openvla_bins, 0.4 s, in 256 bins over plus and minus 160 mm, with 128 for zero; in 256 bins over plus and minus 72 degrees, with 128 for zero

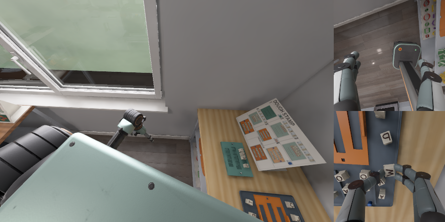R 707 655 486, 1 58 81, 100 -2 0, 17, tips 0 -17 145, 12 17 146, -12 18 146. L -162 167 729, 0 59 81, 92 32 -23, 126, tips 0 75 145, 12 -74 147, -12 -74 147. Base. Camera 844, 0 -58 -81

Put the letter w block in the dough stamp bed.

104 73 144 128 100 91 6 128 127 129 128 128 129 128 128 128 128 128 128 128 128 128 255 128 128 128 128 128 128 128 128 128 128 128 128
